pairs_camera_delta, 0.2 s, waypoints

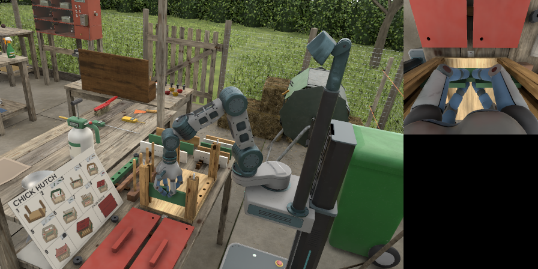R -146 250 1320, -8 89 45, -43 -44 79, 15, tips 0 -17 155, 17 0 156, 0 17 156, -17 0 156. Base. Camera 950, 8 -89 -45

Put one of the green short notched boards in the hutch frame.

position x=-3 y=+29 z=+14 rotation rx=+0.0 ry=-0.1 rz=+0.2 grip=-15 thumb thumb_x=+0 thumb_y=+19 thumb_z=-10 index index_x=-33 index_y=-3 index_z=-24 middle middle_x=+1 middle_y=-33 middle_z=-25 ring ring_x=+33 ring_y=-3 ring_z=-24
